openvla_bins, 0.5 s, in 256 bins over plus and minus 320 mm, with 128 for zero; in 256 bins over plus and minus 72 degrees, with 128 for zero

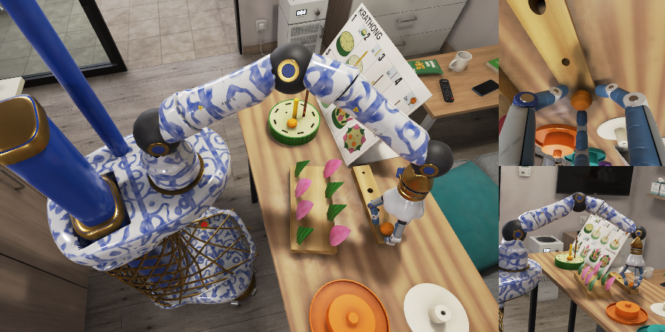R 356 158 772, 0 69 73, 72 50 -48, 47, tips 0 -32 146, 27 16 147, -27 16 147. Base. Camera 795, -4 -54 -84

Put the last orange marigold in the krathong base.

128 128 128 128 128 128 57 128 132 128 125 127 128 131 126 128 128 128 128
